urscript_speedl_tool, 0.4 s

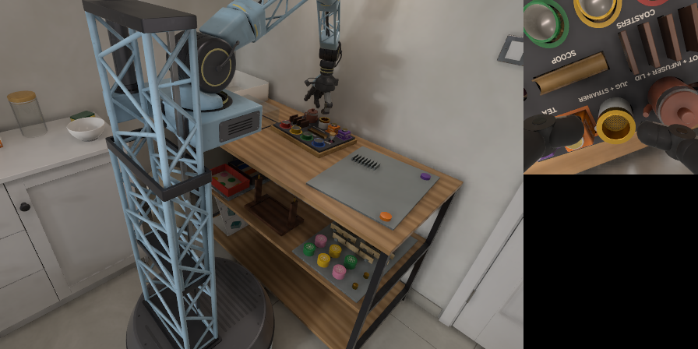R 316 591 1481, 0 100 0, -24 0 97, 47, tips 0 -36 159, 30 124 158, 0 34 160, -30 124 158. Base. Camera 1499, 3 55 83, 100 -5 0

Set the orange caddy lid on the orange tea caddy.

speedl(in_tool([0.005, -0.279, 0.001, -0.01, -0.01, 0.18]), a=5)
rq_move(175)
set_thumb([0.000, 0.000, 0.000])
set_index([0.000, 0.000, 0.000])
set_middle([0.000, 0.000, 0.000])
set_ring([0.000, 0.002, -0.003])
set_base([0.000, 0.000, 0.000])
